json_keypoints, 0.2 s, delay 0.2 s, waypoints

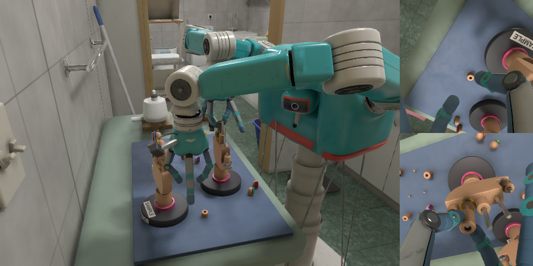R 404 27 216, -3 0 -100, 95 30 -3, 12, tips 0 -12 123, 83 0 119, 0 13 123, -77 0 121. L 569 191 169, 0 0 -100, 93 -36 0, 30, tips 0 22 123, 96 0 108, 0 -21 123, -96 0 108. Base. Camera 767 699 526, -37 -83 -41, -91 41 -1
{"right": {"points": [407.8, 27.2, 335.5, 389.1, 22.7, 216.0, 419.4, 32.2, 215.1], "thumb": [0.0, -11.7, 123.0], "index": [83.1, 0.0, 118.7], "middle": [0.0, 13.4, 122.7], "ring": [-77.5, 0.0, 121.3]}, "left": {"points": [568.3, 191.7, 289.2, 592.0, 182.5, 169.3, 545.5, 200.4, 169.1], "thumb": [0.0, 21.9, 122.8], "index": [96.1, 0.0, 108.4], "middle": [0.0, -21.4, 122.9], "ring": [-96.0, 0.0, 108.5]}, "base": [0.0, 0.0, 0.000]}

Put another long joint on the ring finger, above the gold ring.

{"right": {"points": [407.8, 26.7, 306.7, 394.5, 24.1, 187.0, 414.0, 30.2, 186.5], "thumb": [0.0, -10.8, 122.5], "index": [83.0, 0.0, 118.8], "middle": [0.0, 12.4, 122.2], "ring": [-77.4, 0.0, 121.4]}, "left": {"points": [568.7, 192.3, 289.0, 592.9, 182.4, 169.1, 545.4, 201.2, 168.8], "thumb": [0.0, 23.0, 122.9], "index": [95.8, 0.0, 108.6], "middle": [0.0, -20.9, 122.7], "ring": [-95.7, 0.0, 108.8]}, "base": [-0.7, 0.0, 0.000]}
